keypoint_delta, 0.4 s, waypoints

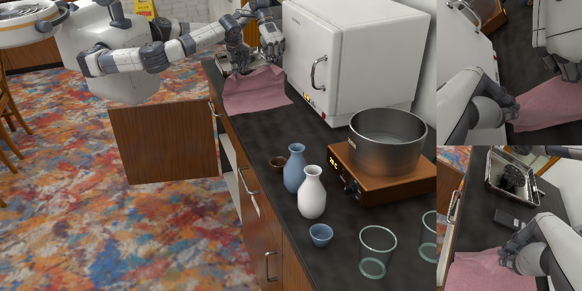R 10 558 1340, 2 100 -1, 20 0 98, 0, tips 15 41 126, 24 51 126, 4 50 126, -13 47 122, -27 49 109. L 141 550 1382, -1 100 -3, -37 2 93, 0, tips 14 -44 125, 22 -53 126, 4 -46 125, -13 -47 121, -27 -49 109. Camera 1494, -5 55 83, 100 10 0

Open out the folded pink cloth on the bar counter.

R492423535497501504499500503t502522492i497487495m501493496r500500500l500500500 L496431534499499500499499500t503478491i497516494m501504497r500500500l500500500
